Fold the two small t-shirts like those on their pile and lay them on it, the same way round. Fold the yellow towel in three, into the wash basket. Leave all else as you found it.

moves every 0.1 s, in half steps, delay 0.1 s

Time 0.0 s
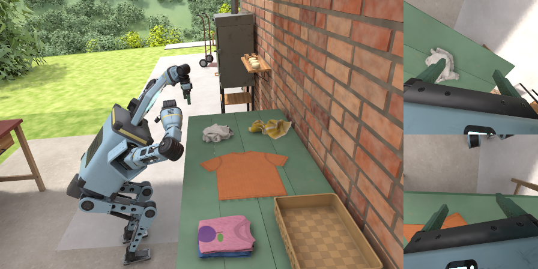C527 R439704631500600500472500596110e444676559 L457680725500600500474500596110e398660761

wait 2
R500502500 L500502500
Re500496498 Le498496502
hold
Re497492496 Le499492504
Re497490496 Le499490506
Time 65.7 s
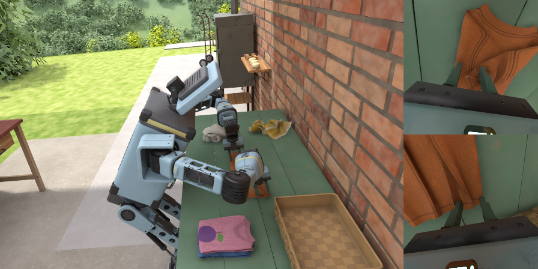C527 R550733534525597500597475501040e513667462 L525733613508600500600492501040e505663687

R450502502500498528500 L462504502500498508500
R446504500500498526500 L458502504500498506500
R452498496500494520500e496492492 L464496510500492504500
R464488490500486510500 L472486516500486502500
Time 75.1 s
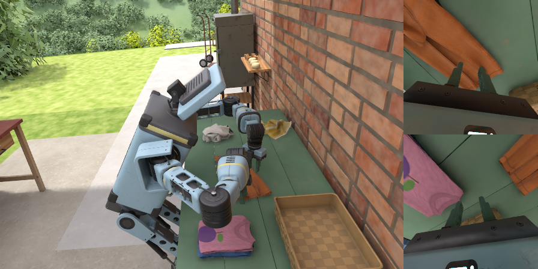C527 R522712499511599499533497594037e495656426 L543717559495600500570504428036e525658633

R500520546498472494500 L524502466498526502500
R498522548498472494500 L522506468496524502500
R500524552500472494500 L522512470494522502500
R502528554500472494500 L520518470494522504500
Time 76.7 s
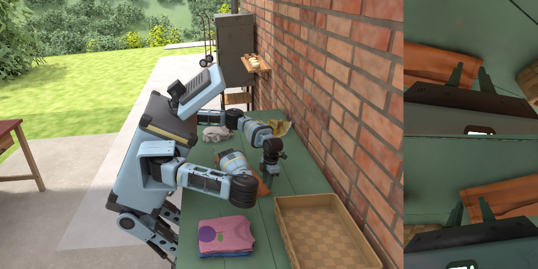C527 R523729533523597506475500597037e519665454 L555729541487599497525500403036e526667611

R500518504500498500500 L500518500
R500516504 L500516502
R498516504 L500518502
R498514504 L500516502
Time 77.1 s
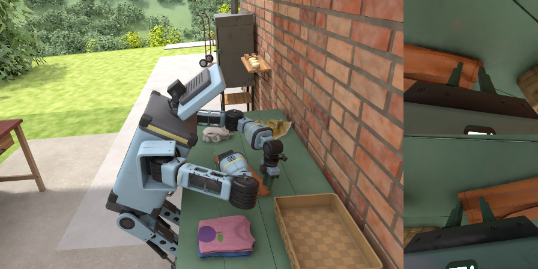C527 R522732534523597506474500597037e519667455 L556732541487599496525500403036e526669611

R500510504 L500510500
R500504502
hold
hold
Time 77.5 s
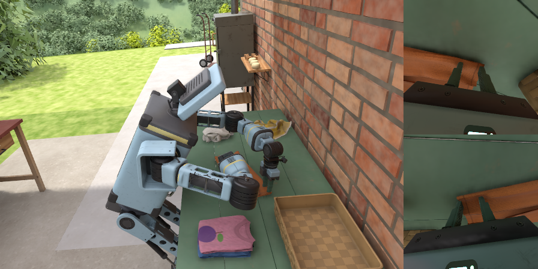C527 R522734534523597506474500597037e519668455 L556735542487599497526500403036e526670611

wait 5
R500502500 L500502500
R500504500 L500506500
R500506500 L500508500
R500508500 L500508500
R500508500 L500508500
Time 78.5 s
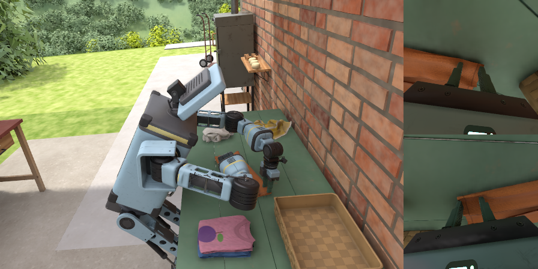C527 R522735534523597506474500597037e519669455 L556736542487599497526500403036e526671611

R502506500 L500508500
L500508500
R500506500 L500510500
L500510500
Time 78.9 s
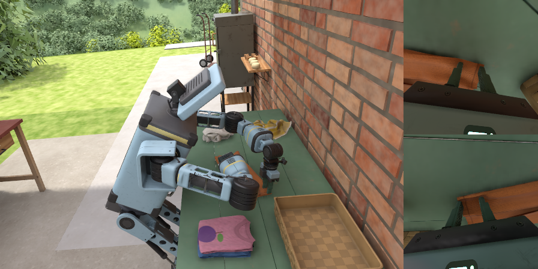C527 R522735534523597506474500597037e519669456 L556737542487599496526500403036e525671610

R500506500500500498495 L500508500500500500497
hold
R500508502500500500496 L500508502500500500494
L498508504
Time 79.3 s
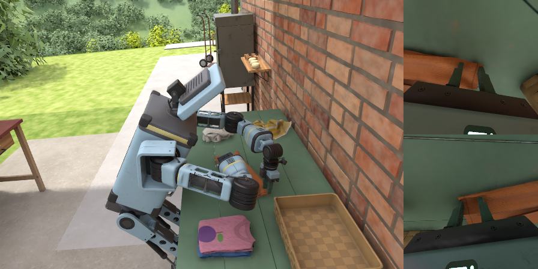C527 R522735534524597506474500597032e519669456 L556737541487599496526499403033e525672611

R500506502500500502495 L498508506502500500496
R500506504
R500506504500500502495 L500508506500500502496
hold
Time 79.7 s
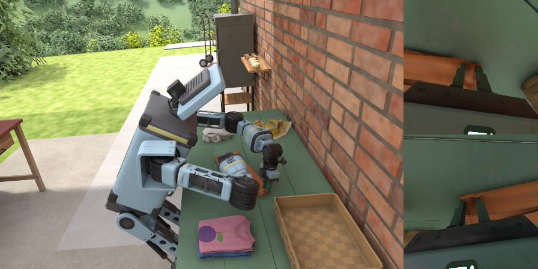C527 R522735535524597506474500597024e520669456 L555737542487599496525499403024e525672611

R498506502502500500496 L500508506502500500495
R498506504 L500508506
R500508504500500500495 L500508506502500500496
L500508508
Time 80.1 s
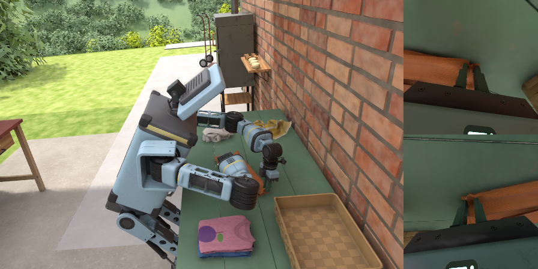C527 R522735536524597507474500597016e520669457 L555737542487599496525500403015e526672612

R498506502500500502497 L500508506500500500496
R498506504 L500508506
R500506504500500500497 L500508506500500500497
R500506504 L498508506
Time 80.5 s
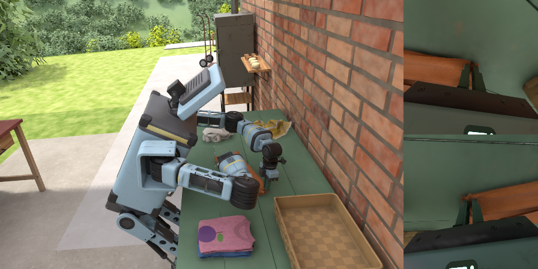C527 R522735536524597506474500597008e520669457 L555737543487599496525499403007e526672613

R498508504 L498508506
R498506504 L500508506
R498506504 L500508506
hold
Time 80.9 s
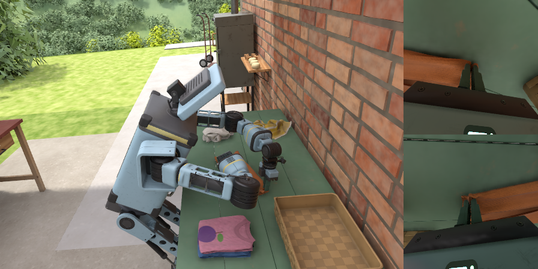C527 R522735537524597506474500597004e520670458 L555737544487599495525499403005e526672614

L500508506
hold
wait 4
R498496502 L500496506
R498484502500500502500 L498482510
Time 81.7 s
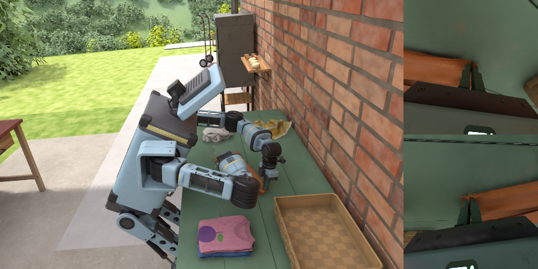C527 R522735537524597506474500597004e520670458 L555737544487599495525499403005e526672614

R500470506 L498466512502500500500
R498460508 L496456512
R498458510502502502500 L494452514502500500500
R498458512500502502500 L494454516
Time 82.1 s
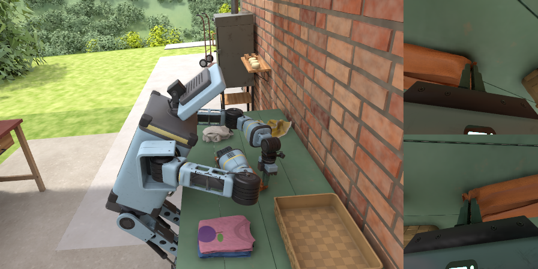C527 R521729538523597506474500597004e521666459 L554729547487599496525500403005e526669617

R498458514496500500500 L494456516498500500500
R496458516492500498500 L496454518494500500500e500476534
R496458520490502498500 L494456522490500498500e500476542
R496456524488502498500 L494456522488498498500
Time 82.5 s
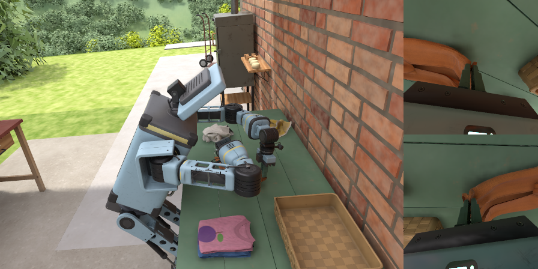C527 R520719541524597503475504597004e523661464 L553719550488599494525497403005e527664623

R494458524488502498500 L494458522488498498500
R494458526488502498500 L494460524488500498500
R494460528 L494462526492500498500
R494462530496500498500 L492462528
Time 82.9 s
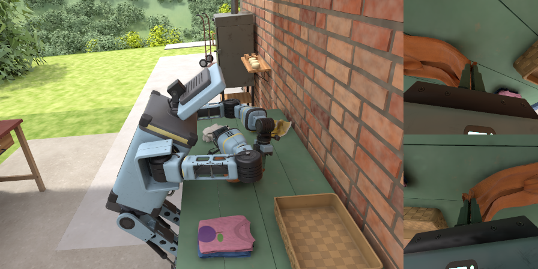C527 R519710547525597494476512596004e526654475 L551710555490598485526488404005e525660633

R492466530 L492464530
R492466532 L492468532
R492474528 L494474528
R496482522 L494480520
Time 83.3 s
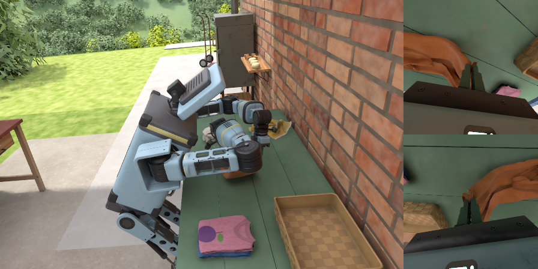C527 R518703553526596493476514596004e527649483 L550703562490598485526488404005e524657640

R498492510 L496490510
hold
R500500500
hold
hold
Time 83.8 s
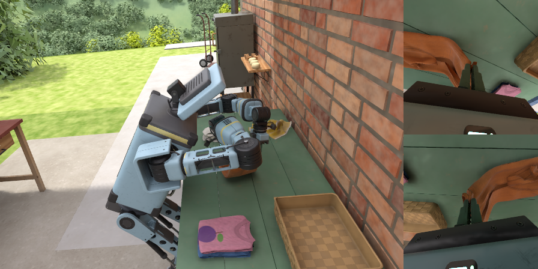C527 R517701555526596493476514596004e528647486 L549701564490598485526488404005e523656643

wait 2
B499503500
B498508500
B497515500
L500500504498500500500 B495520500
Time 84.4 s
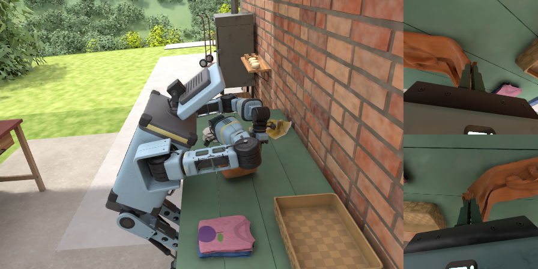C527 R517701556526596493476513596004e527647488 L549701565490598485526488404005e523656644

B494525500
B493529500
B492532500
B491534500
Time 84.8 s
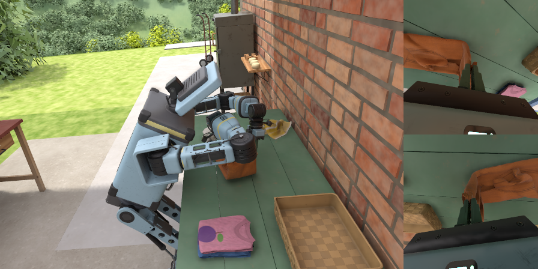C527 R514701569526596493476513596004e525647498 L546701577490598484526487404005e520656654

B491535500
B491536500
B492535500
B492533500
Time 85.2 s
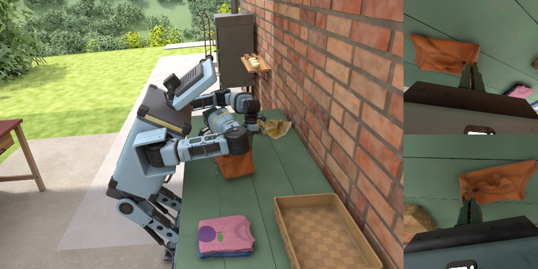C527 R510701582526596493476513596004e520647513 L542701591490598484526487404005e516656670

B492531500
B493527500
B494523500
B496518500
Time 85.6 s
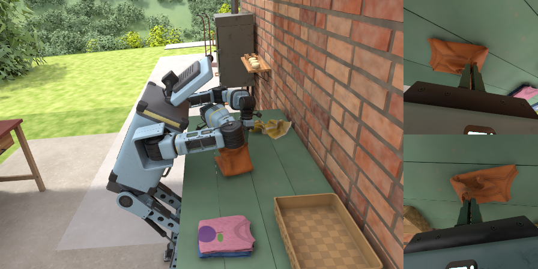C527 R506701597526596493476514596004e517647527 L538701606490598484526487404005e513656683

B497512500
B499506500
hold
hold
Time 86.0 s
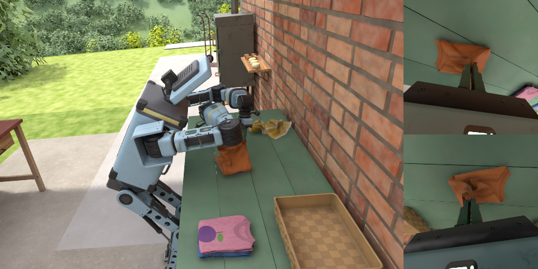C527 R505701602526596493476514596004e515647533 L537701610490598484526487404005e511656689

hold
hold
hold
hold
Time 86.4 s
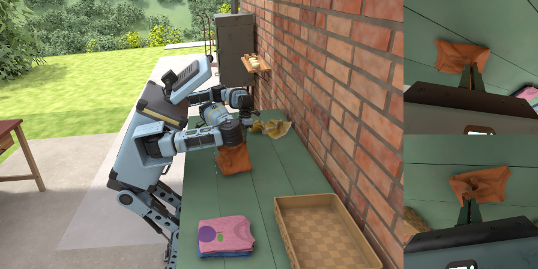C527 R505701601526596493476514596004e516647532 L537701610490598484526487404005e511656689

R498506506498500502500 L498506506498500500500
R496514514496500504500 L496514514496500500500
R492524524492502506500 L492522524494500498500
R492530528490502506500 L492528528492500498500
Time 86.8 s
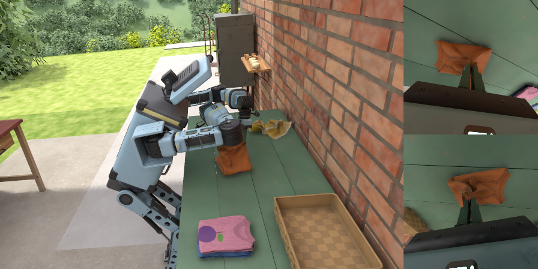C527 R504703603524597491476515596004e516648534 L537703612490598482526485405005e511658691

R492532530492502506500 L492532530492498498500
R492534528492502508500e500502540 L492534526492498498500
R492536524e496490540 L492536524
R494536522498500502500e496496534 L494536524
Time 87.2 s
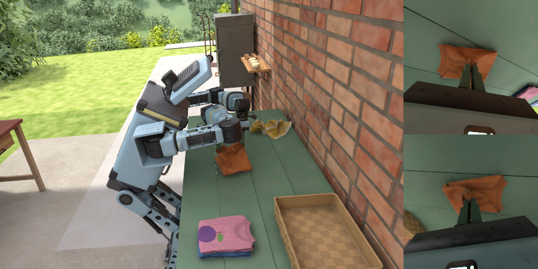C527 R503709609519597485477520595004e516650544 L535709617492597477526480406005e507663700

R494536522 L496536522
R494540520 L496542520
R496540518 L496540518
R496542516 L496540516
